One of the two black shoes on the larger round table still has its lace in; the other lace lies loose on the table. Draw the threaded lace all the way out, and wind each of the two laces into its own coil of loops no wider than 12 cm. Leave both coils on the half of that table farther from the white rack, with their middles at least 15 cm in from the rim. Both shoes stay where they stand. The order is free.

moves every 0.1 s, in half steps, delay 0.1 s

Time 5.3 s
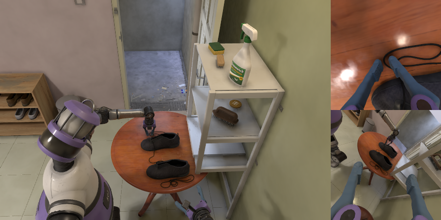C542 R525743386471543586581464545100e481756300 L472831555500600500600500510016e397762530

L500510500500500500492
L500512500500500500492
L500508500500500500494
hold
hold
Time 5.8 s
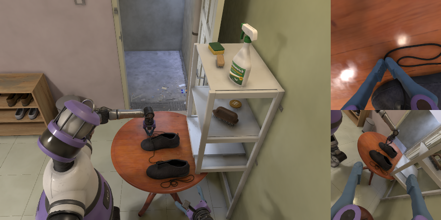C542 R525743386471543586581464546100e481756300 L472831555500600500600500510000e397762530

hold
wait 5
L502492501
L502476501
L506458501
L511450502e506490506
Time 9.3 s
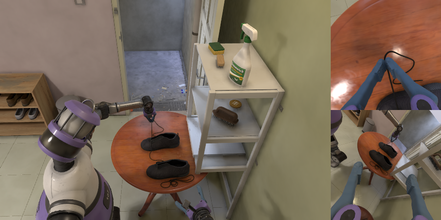C542 R525743386471543586581464546100e482757300 L474818579511598516599488508000e397755534

L499500518506500497500e497504498
L498500520506500497500
L498500520505500499500
L498500520505500499500
L499500518505500496500
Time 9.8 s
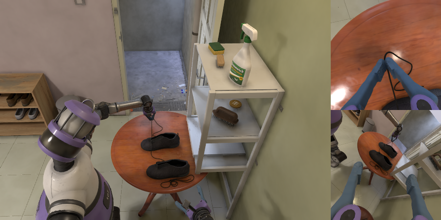C542 R525743386471543586581464546100e481756300 L474818584513597522599485508000e397756533

L499500518505500496500
L499500518506500497500
L498502520506500497500
L496502519505500499500
L499500518505500499500
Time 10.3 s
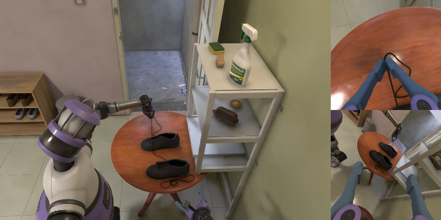C542 R525743386471543586581464546100e481756300 L473819589516595527598481507000e396755534

L500500516506500497500
L498500511
hold
hold
hold
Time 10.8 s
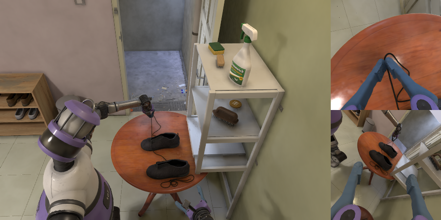C542 R525743386471543586581464546100e481756300 L473818592517594530598480506000e396755534

L499500509503500499500
L499500518505500499500
L498500522506500497500
L498502522506500497500
L498502522506500497500
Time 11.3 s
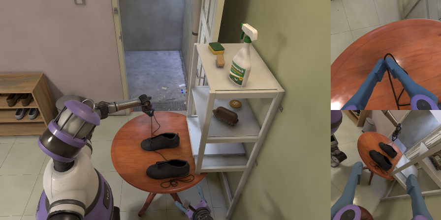C542 R525743386471543586581464546100e481756300 L473819595519592533597478505000e396755534

L498500522508500498500
L497500524508498498500
L497500524506498497500
L498500522506500497500
L498500522508500498500
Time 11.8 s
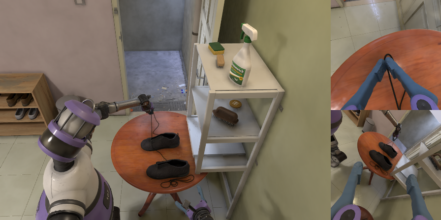C542 R525743386471543585581464546100e481756300 L472819602521590539597475504000e397755533

L498502522509500496500
L498502522506500497500
L496500523506500497500
L498500522508500498500
L496502523508500498500
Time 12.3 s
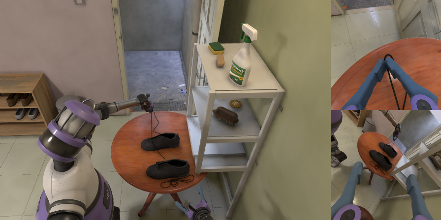C542 R525743386471543586581464546100e481756300 L472819609524586546596472502000e398756533

L498502522508500498500
L498500522508500498500
L498498522506500497500
L497500524506498497500
L497500524508498498500
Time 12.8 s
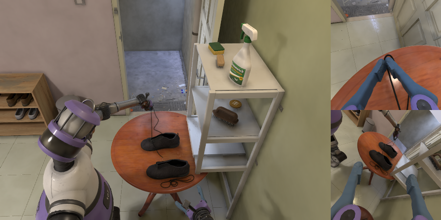C542 R525743386471543586581464546100e481756300 L471819615525582552595470501000e400757533

L498500522508500498500
L498500522508500498500
L498500522508500498500
L498496522508500498500
L498492522508500498500
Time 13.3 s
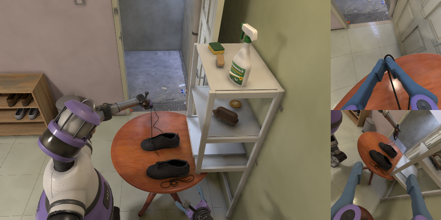C542 R525743386471543585581464546100e481756300 L471819621527577558595468499000e403757532

L497490521508498498500
L498486520506498497500
L499484518506500497500e503502499
L499478518505500499500
L498474515505500499500
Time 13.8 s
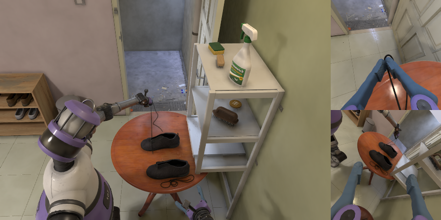C542 R525743386471543586581464546100e481756300 L470815626528573562594466497000e404757532

L498466515505500499500
L499462513505500499500
L499462509
L498464508503500499500
L500478504
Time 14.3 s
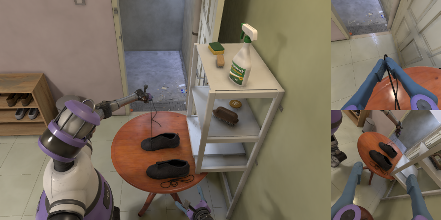C542 R525743386471543585581464546100e481756300 L470805629529570565594465496000e402754534

L501494503
hold
L500500500
hold
hold
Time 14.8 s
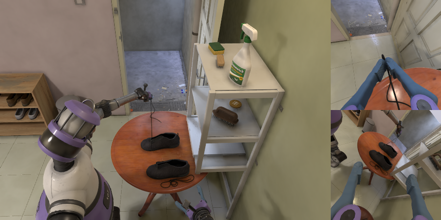C542 R525743386471543585581464546100e481756300 L470804630529570565594465495000e401753534

L499490502
L500474504503500499500
L500462507
L500460507503498499500
L499460509503498499500
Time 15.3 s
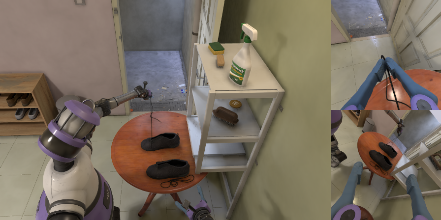C542 R525743386471543586581464546100e481756300 L470798631529569567593465495000e400751535

L498460508503500499500
L499462506503500499500
L499460506504500498500
L501460505e495492501
L500460504503500499500
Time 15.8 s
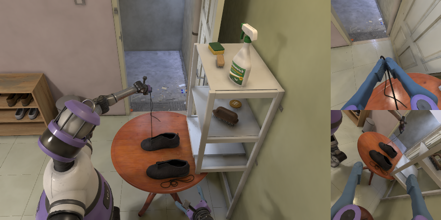C542 R525743386471543585581464546100e481756300 L469786633530566569593463495000e398746537

L500462500504500500500
L500460500
L499458497503500499500
L501450494505500496500
L502444489506500494500
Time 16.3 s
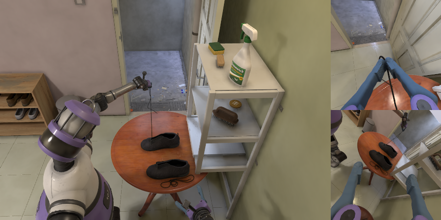C542 R525743386471543585581464546100e481756300 L469775632530564571593463494000e395742538

L500436484506502494500
L501434479506502497500
L504432477506500497500
L505432475505500496500
L504432477505502496500e480388495
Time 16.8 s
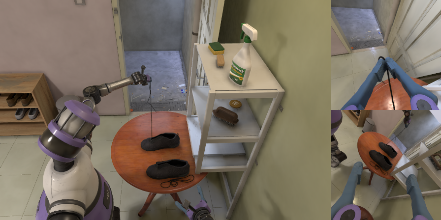C542 R525743386471543585581464546100e481756300 L470755627533557575591459491000e386723540

L503432476505502496500e484406491
L500434477505502496500e483434490
L502434478506502494500
L502436478506500494500
L504432477505500496500
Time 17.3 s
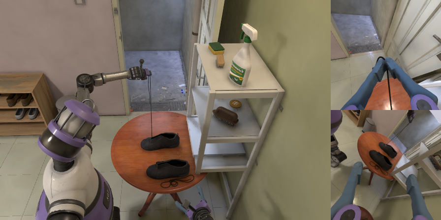C542 R525743386471543585581464546100e481756300 L471739621537552577589456487000e382706538

L503432476505502496500
L502432478506502497500
L502432478506500497500
L504432477506500494500
L503434476506502494500
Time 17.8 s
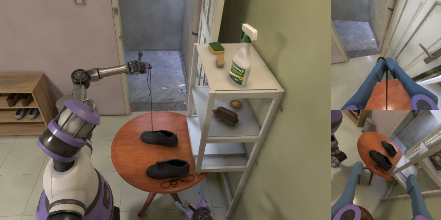C542 R525743386471543585581464546100e481756300 L471720614539546580587454484000e378697535

L502442480505502496500
L502456485504500498500
L502476492
hold
hold
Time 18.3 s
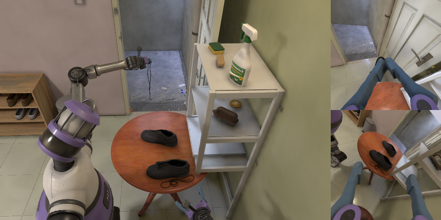C542 R525743386471543586581464546100e481756300 L472708610541542581586452482000e377691532

hold
L500500500
hold
hold
hold
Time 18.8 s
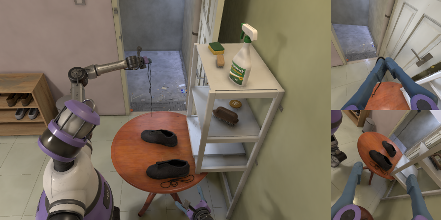C542 R525743386471543585581464546100e481756300 L472708610541543581586452482000e377691532

hold
hold
hold
hold
hold
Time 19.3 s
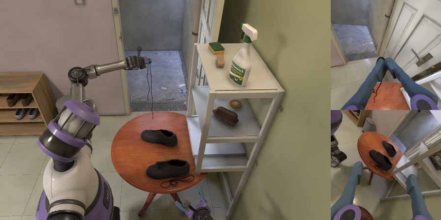C542 R525743386471543585581464546100e481756300 L472708610541543581586452482000e377691532

hold
hold
hold
hold
hold
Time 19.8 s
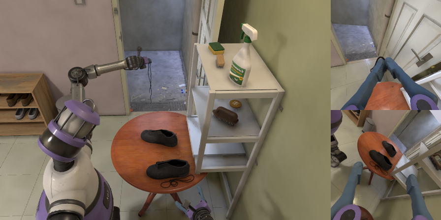C542 R525743386471543585581464546100e481756300 L472708610541543581586452482000e377691532

hold
hold
hold
hold
hold
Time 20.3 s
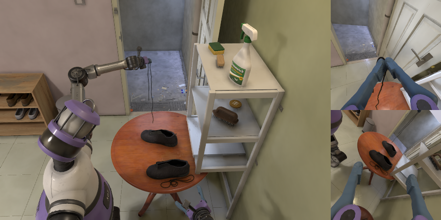C542 R525743386471543585581464546100e481756300 L472708610541543581586452482000e377691532

hold
hold
hold
hold
hold
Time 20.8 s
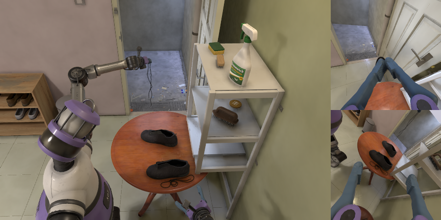C542 R525743386471543585581464546100e481756300 L472708610541543581586452482000e377691532

hold
hold
hold
hold
hold
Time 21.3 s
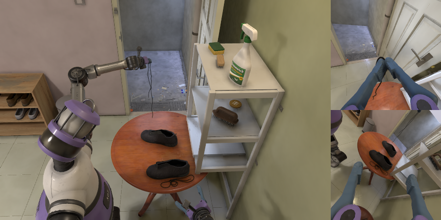C542 R525743386471543585581464546100e481756300 L472708610541543581586452482000e377691532

hold
hold
hold
hold
hold
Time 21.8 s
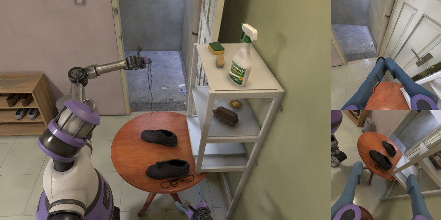C542 R525743386471543585581464546100e481756300 L472708610541543581586452482000e377691532

hold
hold
hold
hold
hold
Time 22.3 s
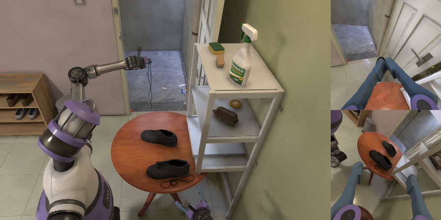C542 R525743386471543585581464546100e481756300 L472708610541543581586452482000e377691532

hold
hold
hold
hold
hold
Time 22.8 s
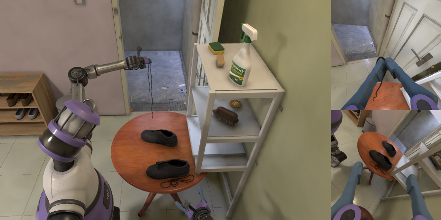C542 R525743386471543585581464546100e481756300 L472708610541543581586452482000e377691532

hold
hold
hold
hold
hold
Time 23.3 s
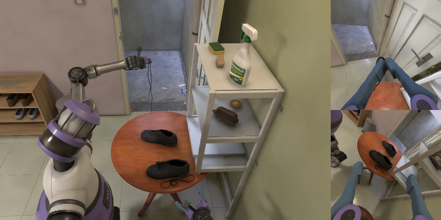C542 R525743386471543585581464546100e481756300 L472708610541543581586452482000e377691532

hold
hold
hold
hold
hold
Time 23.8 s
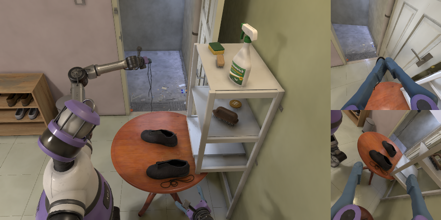C542 R525743386471543585581464546100e481756300 L472708610541543581586452482000e377691532

hold
hold
hold
hold
hold
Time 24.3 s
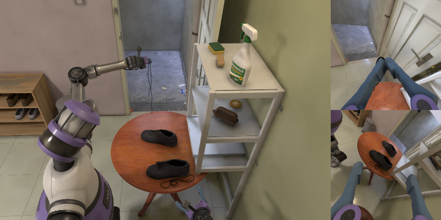C542 R525743386471543585581464546100e481756300 L472708610541543581586452482000e377691532

hold
hold
hold
hold
hold
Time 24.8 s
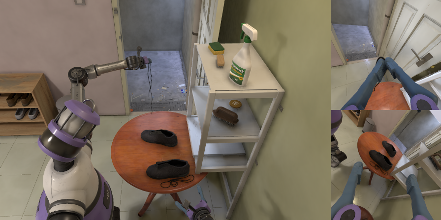C542 R525743386471543585581464546100e481756300 L472708610541543581586452482000e377691532

hold
hold
hold
hold
hold
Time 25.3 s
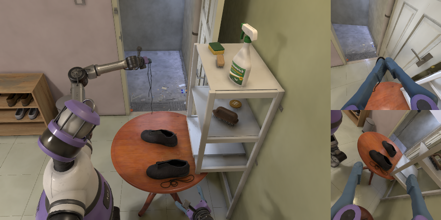C542 R525743386471543585581464546100e481756300 L472708610541543581586452482000e377691532

hold
hold
L504494486500502500500
L507488472499506502500
L509482461498506503500
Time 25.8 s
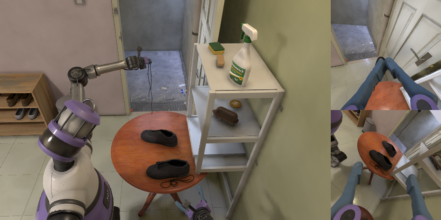C542 R525743386471543585581464546100e481756300 L473707607542543580585452480000e376690532

L511482453500506504500
L515482451500508504500
L514482453498508503500
L514490453497508505500
L520502451497510505500
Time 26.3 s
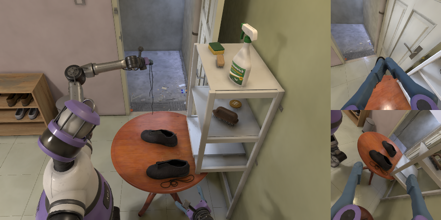C542 R525743386471543585581464546100e481756300 L476703595546545577586455476000e375686529

L524522456498512508500
L527544462499514513500e510508506
L531564467498516515500
L532576473499516513500
L531580474499516513500
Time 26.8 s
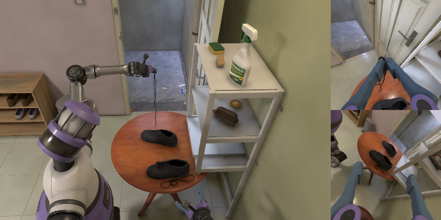C542 R525743386471543585581464546100e481756300 L483713584550552570586463466000e376687530

L531580474499516513500
L531580474499514513500
L532582473498514515500
L532580473498516515500
L530580473499516513500
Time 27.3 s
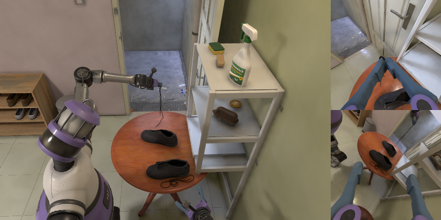C542 R525743386471543585581464546100e481756300 L492736577551559562585475454000e384692533

L514582476500516516500
L498582480500518519500
L471576485501518522500
L447568492502518524500
L436560495503518527500
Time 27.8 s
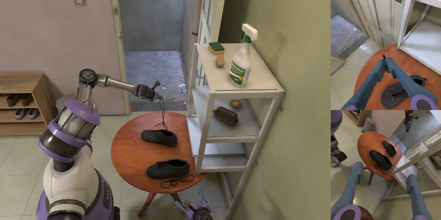C542 R525743386471543585581464546100e481756300 L490758572549568555580490440000e388696535

L432558497503518527500
L431558499504516525500
L429558498502516524500
L429558498502516524500
L429558498504516525500
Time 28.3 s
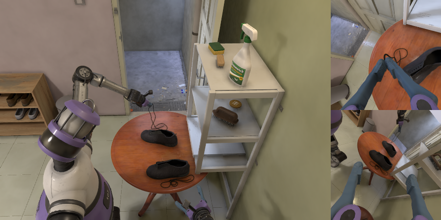C542 R525743386471543585581464546100e481756300 L471774571540577549568510428000e383689532

L429558498503516527500
L428558500503516527500
L429558498504516525500
L430558496504516525500
L432558493503516527500
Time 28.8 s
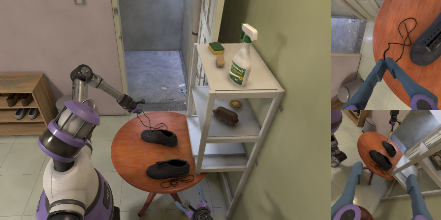C542 R525743386471543586581464546100e481756300 L452790570528584547551528419000e383685530

L437558484501518526500
L449558468495516520500
L462554454490512513500
L472552444489510510500
L478548438488510509500
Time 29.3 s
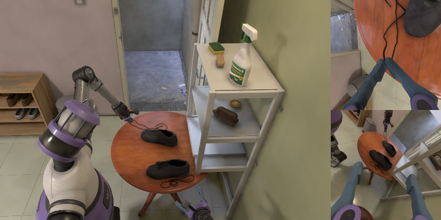C542 R525743386471543585581464546100e481756300 L438806562519590540533533411000e385688532

L479548437488510509500
L481548438488510509500
L480550435487510511500
L479548437488510509500
L481546438488510509500
